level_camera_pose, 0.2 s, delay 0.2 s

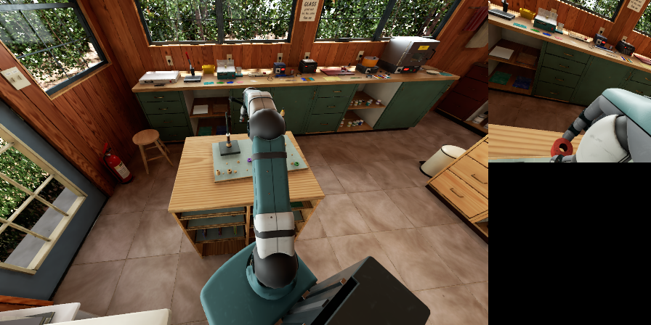R -10 493 851, -32 94 12, 34 0 94, 11, tips 15 29 124, 15 65 126, 7 44 65. Base. Camera 723, 0 71 70, 100 0 0
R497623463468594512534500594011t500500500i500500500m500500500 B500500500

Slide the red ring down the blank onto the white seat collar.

R483606458467594509526500596000t500505499i500494498
